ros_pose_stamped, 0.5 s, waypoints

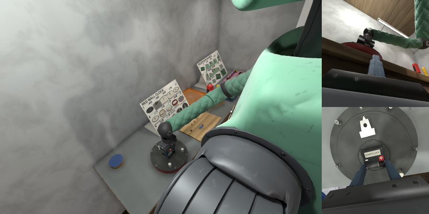R 523 -72 68, 0 0 -100, 1 -100 0, 55. L 378 -93 -36, 46 -13 88, -27 -96 0, 0. Base. Camera 68 314 888, 61 -52 -60, -72 -67 -16
right_pose: {position: {x: 0.5232, y: -0.0716, z: 0.0684}, orientation: {x: -1.000, y: -0.007, z: 0.002, w: 0.000}}
right_gripper: {position: 0.0545}
left_pose: {position: {x: 0.3781, y: -0.0933, z: -0.0357}, orientation: {x: 0.245, y: -0.035, z: 0.960, w: 0.130}}
left_gripper: {position: 0.0000}
base: {forward: 0.0000, left: 0.0000, turn_left: 0.000}

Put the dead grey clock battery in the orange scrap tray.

right_pose: {position: {x: 0.5232, y: -0.0718, z: 0.0707}, orientation: {x: -1.000, y: -0.007, z: 0.004, w: -0.001}}
right_gripper: {position: 0.0384}
left_pose: {position: {x: 0.3781, y: -0.0932, z: -0.0357}, orientation: {x: 0.245, y: -0.035, z: 0.960, w: 0.130}}
